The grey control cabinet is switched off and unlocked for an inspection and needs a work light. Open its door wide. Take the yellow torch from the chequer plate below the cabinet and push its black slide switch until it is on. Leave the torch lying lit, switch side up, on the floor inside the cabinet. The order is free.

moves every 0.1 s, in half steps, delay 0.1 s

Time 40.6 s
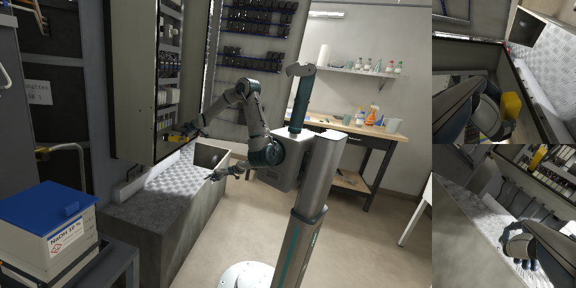C520 R518693592455589499411455497000t533578594i529611616m505529574r492526569l481528564e637621595 L455611572431572498503500400028t515481622i525438623m506437622r492471564l483469556e534524497

L416532526501488502500
L436540518501490502500
L462548512
L481546506501498502500
L492538501
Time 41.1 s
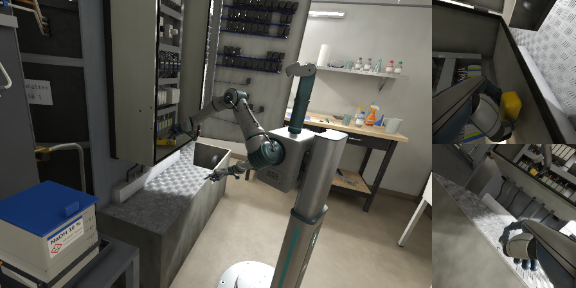C520 R518693592455589499411455497000t533578594i529611616m505529574r492526569l481528564e637621595 L441622576431572493510500401028t516481622i525438623m506437622r492471564l483469556e525537507

L497522499
L499510498
hold
hold
L500500500500500500500
hold
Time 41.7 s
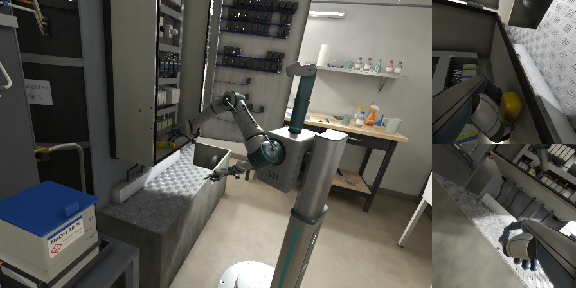C520 R518693592454589499411454497000t533578594i529611616m505529574r492526569l481528564e637621595 L440624577431572493510501401028t515481622i525438623m506437622r492471564l483469556e525538508

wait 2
L500502500t503472492i496517495m500509496r500500499
Lt501489498i499507499m500504499
Lt500501500i501499500m500499500r499500500
Lt501502499i501497500m500497500r499500500
Lt501504499i500494500m500495500r500499500
